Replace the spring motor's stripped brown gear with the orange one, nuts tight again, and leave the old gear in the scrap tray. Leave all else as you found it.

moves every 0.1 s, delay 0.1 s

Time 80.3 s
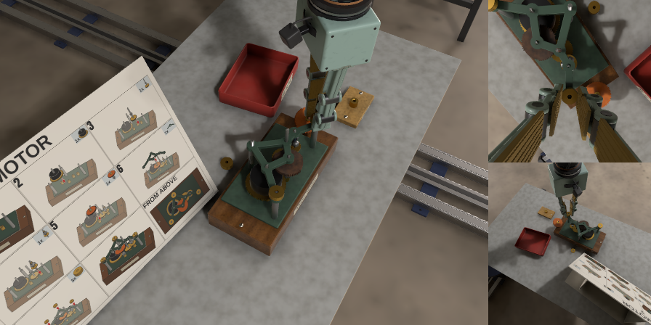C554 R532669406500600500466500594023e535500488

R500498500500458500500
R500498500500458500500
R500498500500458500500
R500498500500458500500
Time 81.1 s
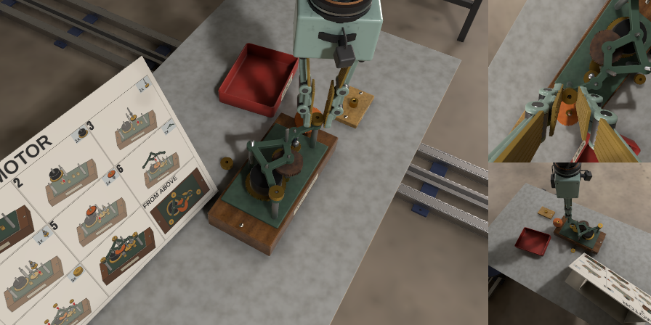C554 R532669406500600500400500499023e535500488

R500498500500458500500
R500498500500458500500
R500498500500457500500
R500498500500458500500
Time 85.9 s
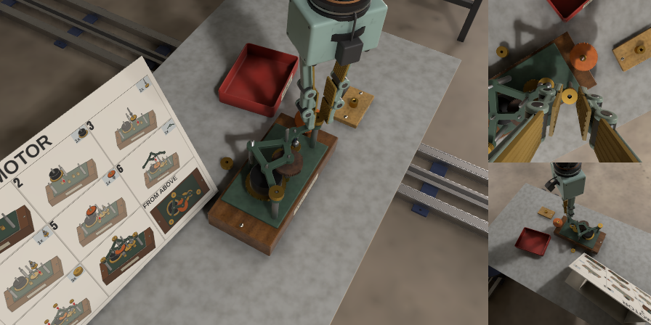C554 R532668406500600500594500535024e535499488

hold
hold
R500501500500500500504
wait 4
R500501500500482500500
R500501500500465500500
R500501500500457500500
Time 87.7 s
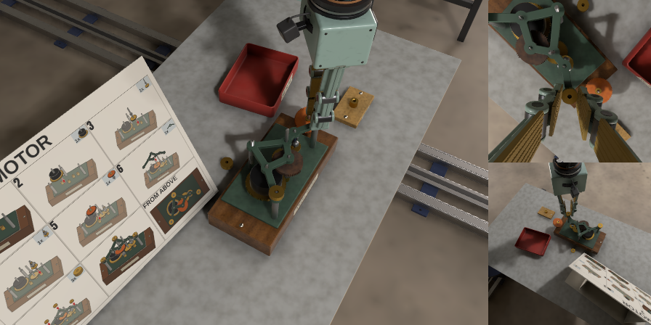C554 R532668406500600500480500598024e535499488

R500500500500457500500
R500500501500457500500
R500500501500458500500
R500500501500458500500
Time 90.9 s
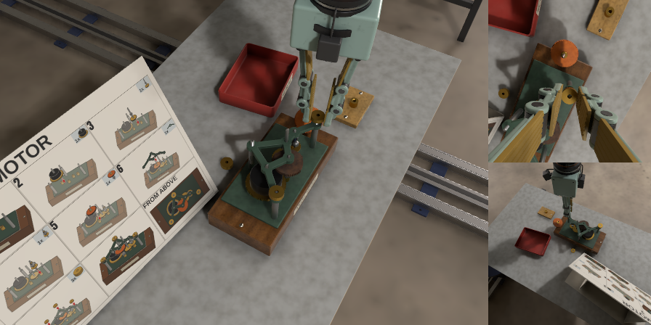C554 R532667406500600500597500474024e535498489

R500495500
R501492501500501500500
R507493502500507500500
R514499502500513500500
R519504502500517500500
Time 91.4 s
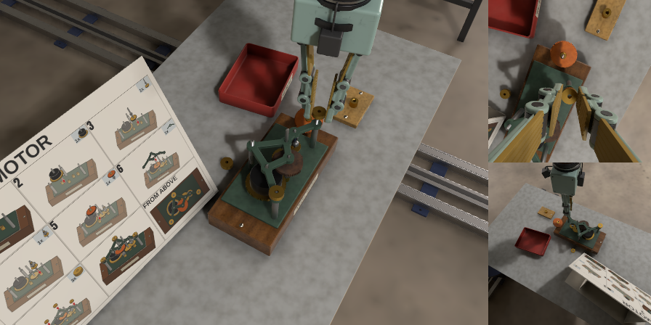C554 R533664406500600500595500470024e536497490

R520507503500518500500
R520510503500518500500
R519511503500518499500
R517512503500518499500
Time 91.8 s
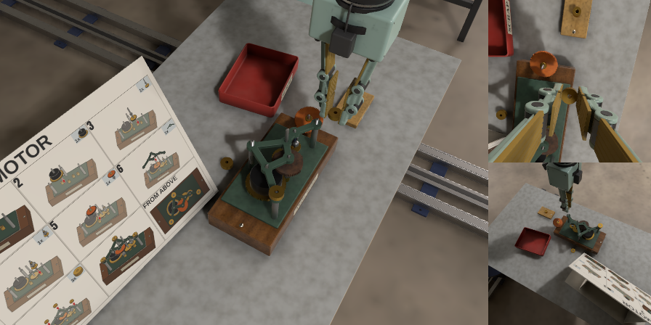C554 R541667407500600500585500447024e541498489

R516514503500518499500
R516515503500518500500
R514516502500518500500
R513517502500519500500
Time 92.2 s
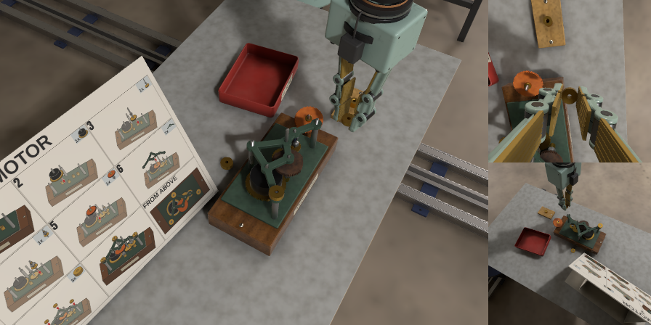C554 R548673408500600500568500426024e545500487

R511518502500519499500
R510519502500518499500
R508519501499518499500
R507521501499518500500
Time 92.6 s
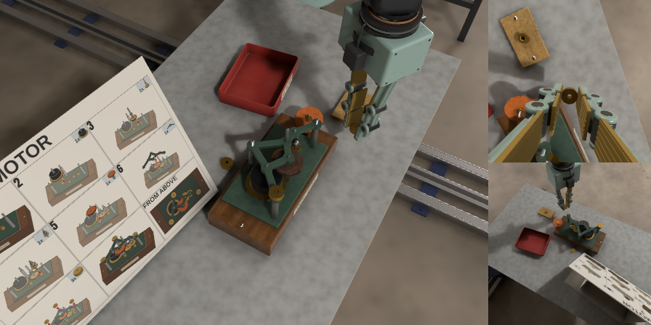C554 R553680409500600501545500411024e548505483

R506521501500518500500
R505521501500518500500
R503521501500518500500
R502520501499516500500
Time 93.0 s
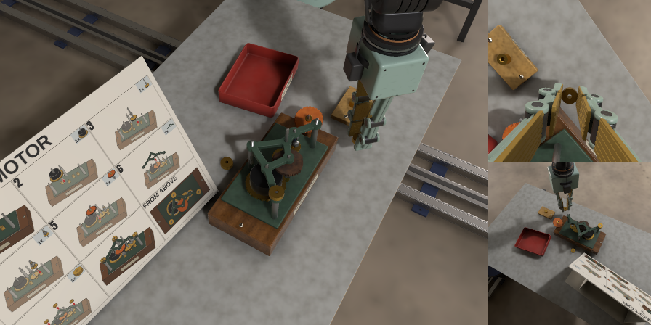C554 R556689409500600501520501402024e550510479

R501518500499513500500
R500514500
R500512500500503500518
hold
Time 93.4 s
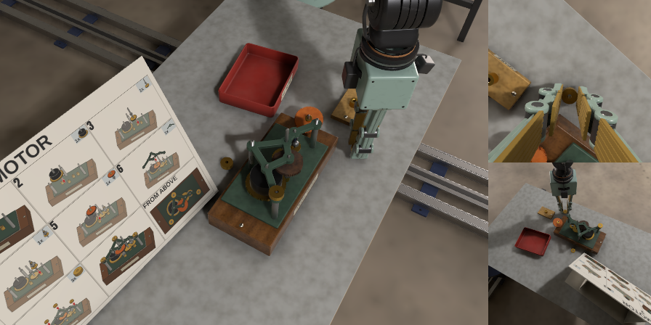C554 R556697409500600500501500400024e550514475

R500501500
hold
hold
hold
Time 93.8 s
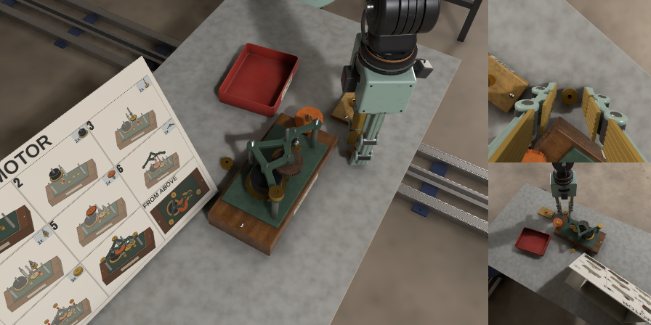C554 R556698409500600500500500400042e550515474

hold
R500494500
R500486499
R498472498500506500500
R495463495500513500500
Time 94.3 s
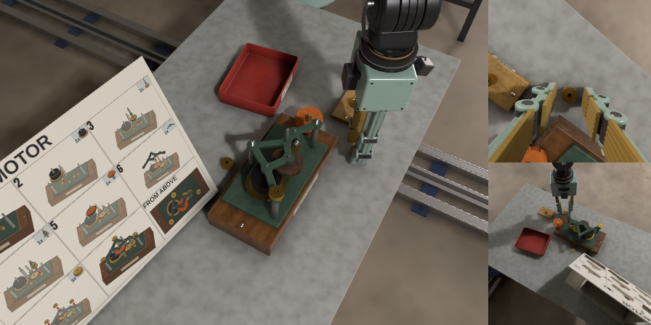C554 R556696409500600500500500400042e550514476

R488458489500517500500
R483459483500518500500
R477464477501520500500
R473467474501520500500
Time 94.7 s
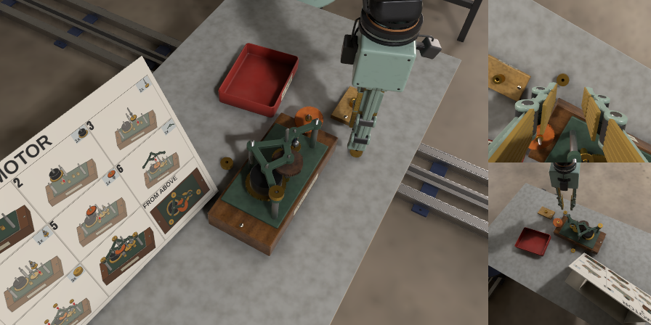C554 R552680405500600499479499402042e547505483

R470473470501520500500
R468476469500519500500
R467479467500519500500
R466482467500520501500
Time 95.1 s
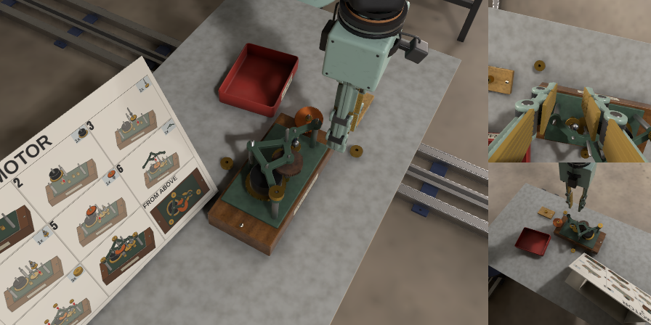C554 R540667394501600500452500412042e540505483

R465486466500520501500
R464489465499520501500
R463492464499519501500
R465497466499519501500
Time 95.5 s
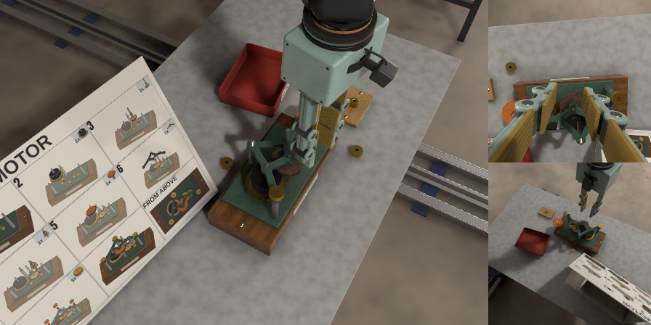C554 R526660380501600501429501430042e532511478

R469508470499518501500
R475518476499516501500
R486522486498510501500
R495520494498505501500
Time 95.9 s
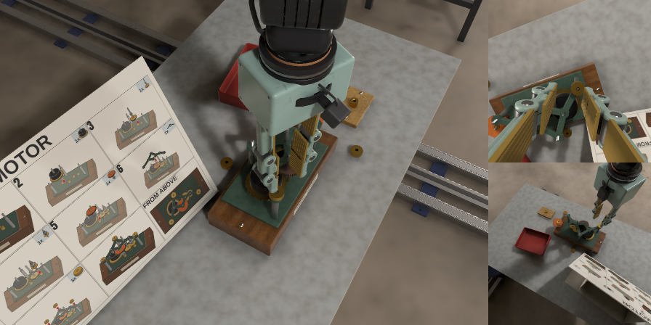C554 R513662368501600502413502450042e524522470

R499516499
R499514499
R500508501
hold
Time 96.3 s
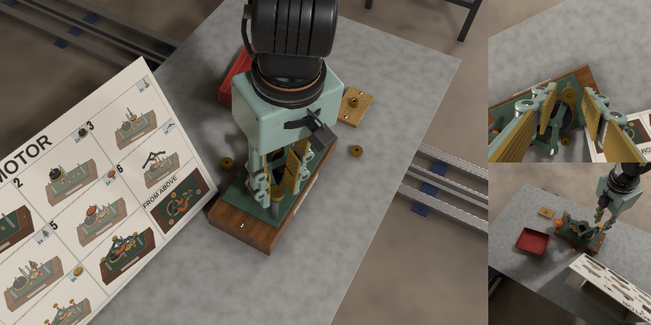C554 R512669366500600501411501454042e524526468

hold
R500501499500500500473
hold
hold
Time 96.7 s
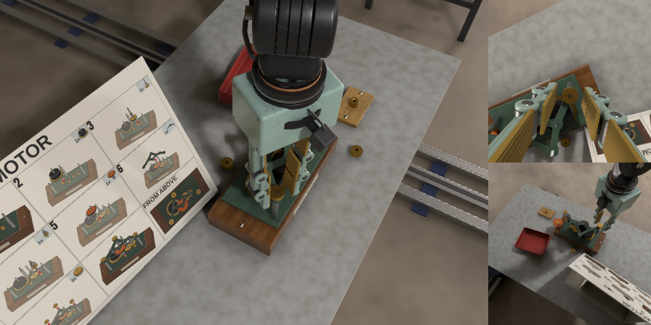C554 R512669366500600500411500454042e524525468

hold
hold
hold
hold
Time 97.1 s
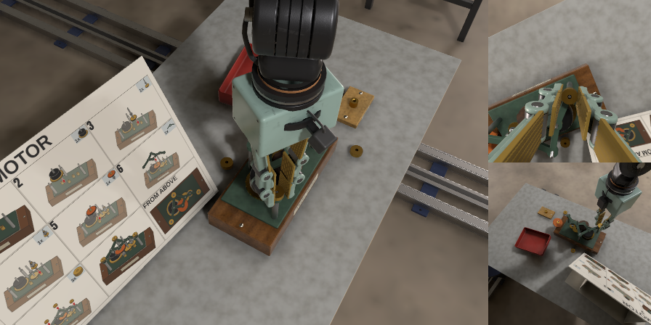C554 R512670366500600500411500454023e524526468

hold
R500499500500483500500
R500499500500466500500
R500499500500458500500
R500499500500457500500
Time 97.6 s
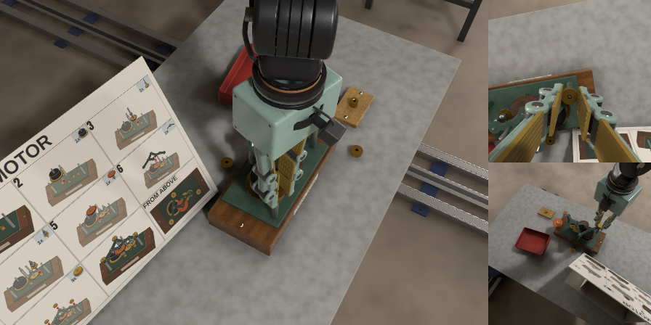C554 R512669366500600500430500429023e524526468

R500499500500457500500
R500499500500458500500
R500499500500458500500
R500499500500458500500
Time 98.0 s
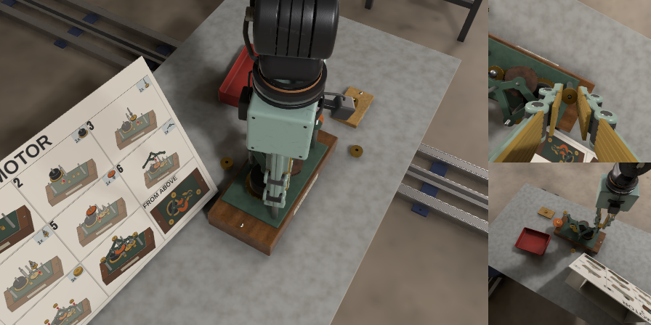C554 R512669366500600500485500401023e524525468

R500499500500458500500
R500500500500458500500
R500500500500458500500
R500499500500457500500
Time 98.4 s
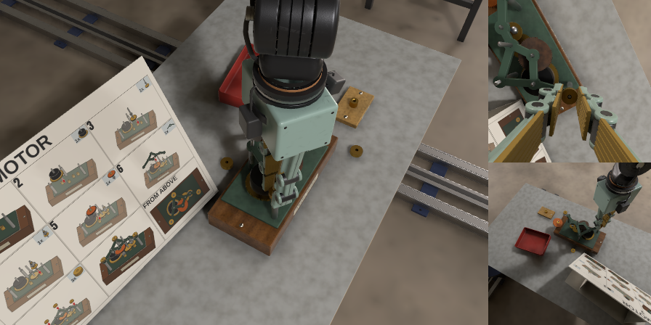C554 R512669366500600500545500410023e524525468

R500499500500457500500
R500499500500458500500
R500499500500461500510
R500499500500475500508
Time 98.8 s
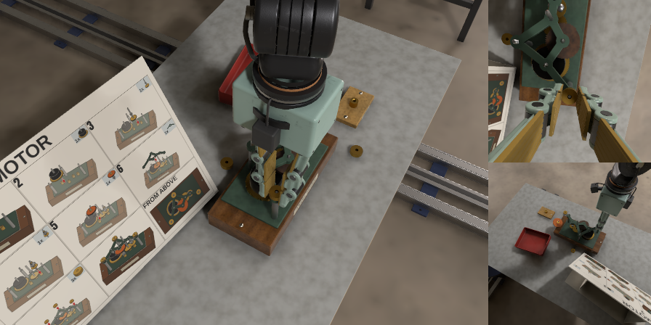C554 R512669366500600500588500453023e524525468

hold
hold
R500501500500503500500
R500501500500517500500
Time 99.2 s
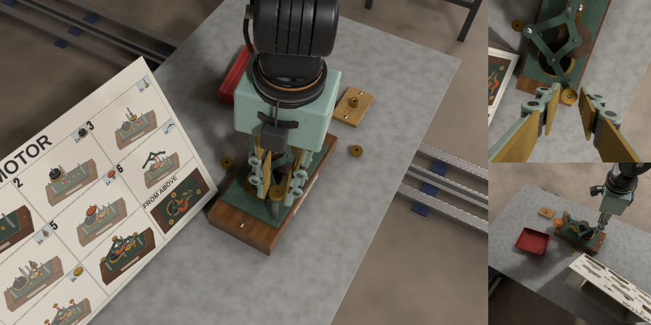C554 R512669366500600500594500467032e524525468

R500500500500533500500
R500500500500541500500
R500500500500543500500
R500500500500543500500
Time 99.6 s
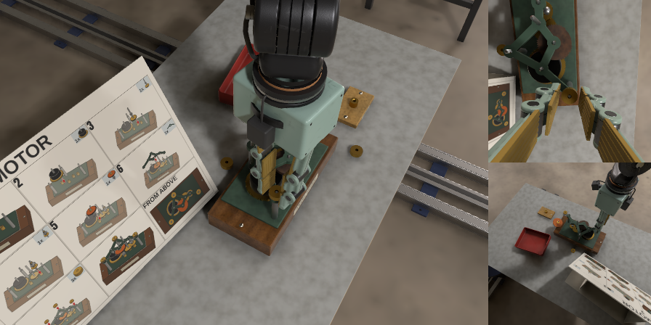C554 R512669366500600500569500428032e524525468

R500500500500542500500
R500500500500542500500
R500500500500542500500
R500500500500542500500
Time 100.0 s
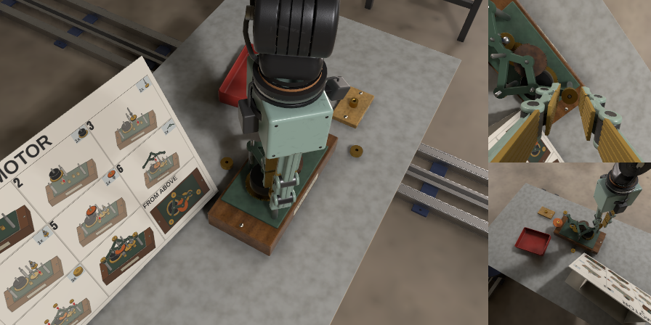C554 R512669366500600500514500401032e524525468

R500500500500542500500
R500500500500542500500
R500500500500542500500
R500500500500542500500
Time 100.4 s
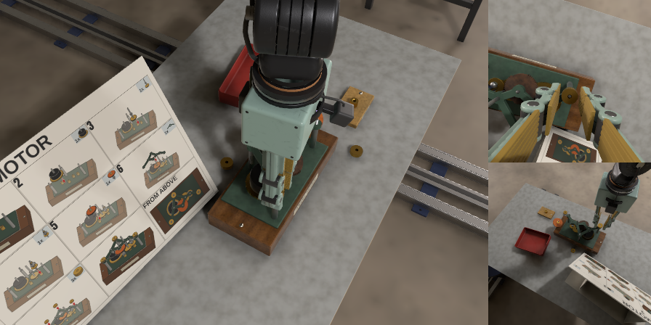C554 R512669366500600500455500411032e524525468

R500500500500542500500
R500500500500542500500
R500500500500542500500
R500500500500542500500
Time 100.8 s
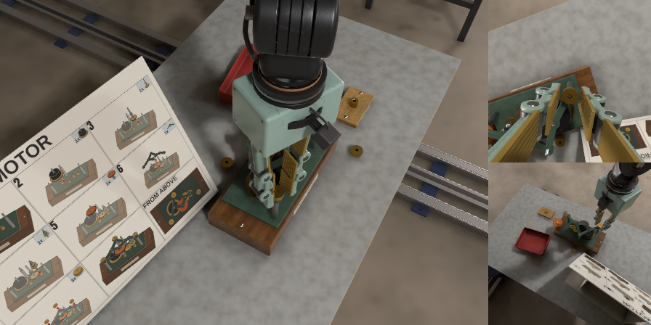C554 R512669366500600500411500454032e524525468

R500500500500542500500
R500500500500542500500
R500500500500541500500
R500500500500542500500
